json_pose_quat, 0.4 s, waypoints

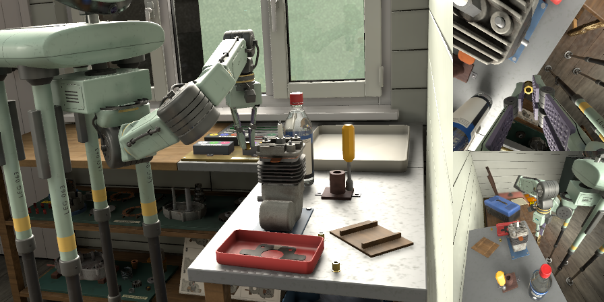R 423 231 192, 0 1 -100, -60 -80 -1, 12. Base. Camera 1313 -813 536, -65 71 -26, 75 66 -8
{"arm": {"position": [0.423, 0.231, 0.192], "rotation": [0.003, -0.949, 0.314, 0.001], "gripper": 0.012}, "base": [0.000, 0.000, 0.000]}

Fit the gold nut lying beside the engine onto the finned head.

{"arm": {"position": [0.448, 0.222, 0.275], "rotation": [0.002, -0.994, -0.106, 0.002], "gripper": 0.009}}
